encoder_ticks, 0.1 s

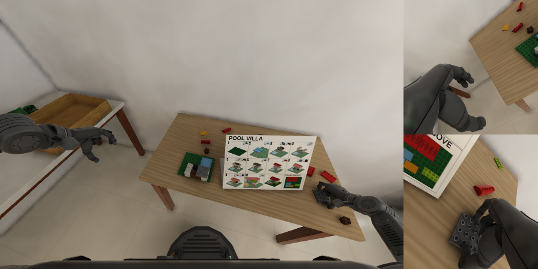R joints -20 49 16 69 77 -36 -34, 304 -615 4, 1 -1 -100, 99 -11 1, 33, tips 16 15 108, 15 82 111, 6 44 64, -10 41 57, -22 41 52. L joints 6 107 -18 125 81 -36 26, 372 369 313, 0 0 -100, -97 26 0, 68, tips 15 -5 124, 24 -89 126, 6 -88 125, -10 -40 66, -21 -39 60. Torso joints 374. Base. Head 0 47. Camera 68 1 726, 68 0 -73, 0 -100 0
1823,2607,2227,2839,2923,1634,1656,33,16,15,108,15,82,111,6,44,64,-10,41,57,-22,41,52,2118,3262,1840,3476,2970,1638,2342,68,15,-5,124,24,-89,126,6,-88,125,-10,-40,66,-21,-39,60,374,0,0,2048,2048,2582

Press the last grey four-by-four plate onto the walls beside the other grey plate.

1821,2607,2228,2840,2922,1633,1658,18,16,26,107,17,68,108,6,45,63,-10,41,57,-21,41,51,2117,3262,1841,3476,2970,1637,2343,68,15,-5,124,24,-90,125,6,-88,125,-10,-40,66,-22,-39,59,374,0,0,2048,2048,2582
